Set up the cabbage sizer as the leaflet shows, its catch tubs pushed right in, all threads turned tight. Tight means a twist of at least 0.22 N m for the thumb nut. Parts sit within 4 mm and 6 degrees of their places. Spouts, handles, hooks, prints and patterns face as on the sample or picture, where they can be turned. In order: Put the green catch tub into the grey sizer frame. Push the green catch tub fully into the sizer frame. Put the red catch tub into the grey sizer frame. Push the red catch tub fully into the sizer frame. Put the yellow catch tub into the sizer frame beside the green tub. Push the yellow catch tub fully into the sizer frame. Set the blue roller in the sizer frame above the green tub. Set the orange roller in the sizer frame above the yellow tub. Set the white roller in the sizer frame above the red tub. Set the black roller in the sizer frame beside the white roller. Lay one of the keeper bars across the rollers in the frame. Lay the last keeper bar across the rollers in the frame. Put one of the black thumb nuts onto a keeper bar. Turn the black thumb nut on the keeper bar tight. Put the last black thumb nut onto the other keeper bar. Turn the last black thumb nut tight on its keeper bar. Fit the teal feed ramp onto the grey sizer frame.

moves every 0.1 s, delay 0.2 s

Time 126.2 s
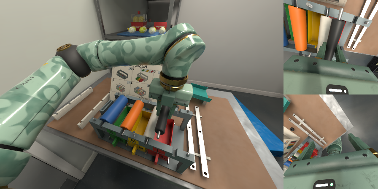C539 R606540285501600499567499426110e627508219 L526568303500600500594500465029e459525319 E518539

L510512498
L502509500
L499506500
L499503500
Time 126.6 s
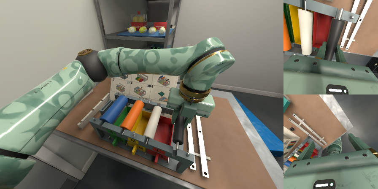C539 R606540285501600499567499426110e627508219 L535573300500600500594500465029e465529318 E518539

hold
hold
hold
hold
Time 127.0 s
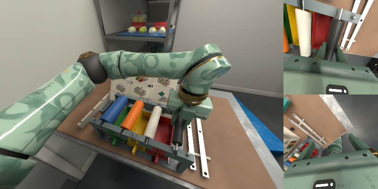C539 R606540285501600499567499426110e627508219 L534575300500600500593500464029e464529318 E518539

L499502498
L498507497
L498511498
L499513499
L499514498
L499512498
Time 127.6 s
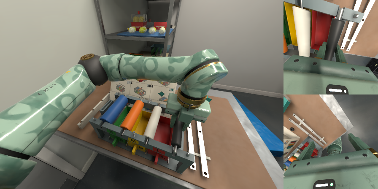C539 R606540285500600499567499426110e627508219 L534578300500600500594500465029e464532319 E518539

L499508498
L499505498499500500515
L499502498
hold
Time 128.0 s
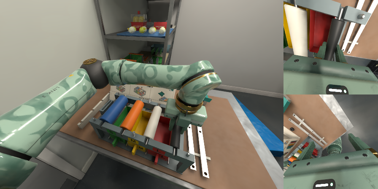C539 R606540285500600499567499426110e627508219 L534584300500600500594500465029e464535319 E518539

hold
hold
hold
R496506502500498500460 L500491499
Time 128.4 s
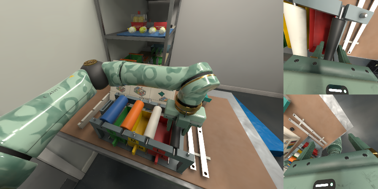C539 R606540285501600499567499426110e627508219 L534584300500600499594499465044e464535319 E518539

R491514507500497500460 L499482500
R486524512500495500460 L493473502e495486500
R482533515500492500465 L485469504
R478539518500491500500 L472470509
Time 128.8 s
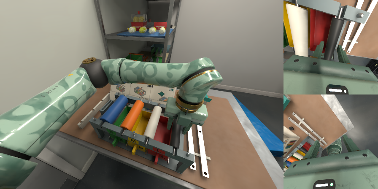C539 R603544287501600499569499428070e627510223 L534579300500600500594499465044e463532319 E518539

R476541519500490500500 L460474513
R475542520501490500500 L454476514
R476542521501490500500 L453477514
R476542520501490500500 L453477515
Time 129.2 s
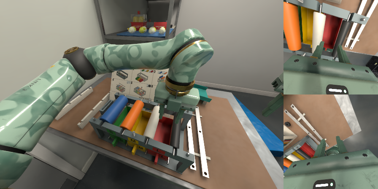C539 R593563296501600499580498440035e627516233 L518565305501600500594499465044e448524321 E518539

R476542520501490500500 L453479515
R476543521501490500500 L452481515
R477542521500490500500 L451484516501500501500
R478540519500490500500 L450487516
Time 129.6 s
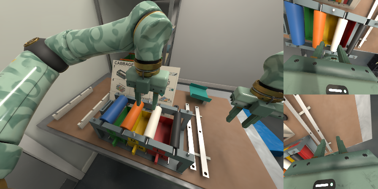C539 R584580304501600499587499451035e623523245 L500557311501600500594499465044e427519318 E518539

R480536517501491500500 L449490516
R485527513501494500500 L448494516
R490518509501496500500 L448496516
R494511505501497500500 L449498516
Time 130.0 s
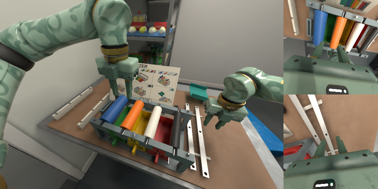C539 R574596311501600499593499464035e617530256 L479552318501600501594499465044e406518310 E518539

R497506503 L450499516
L456500514
L464500512
L475500508
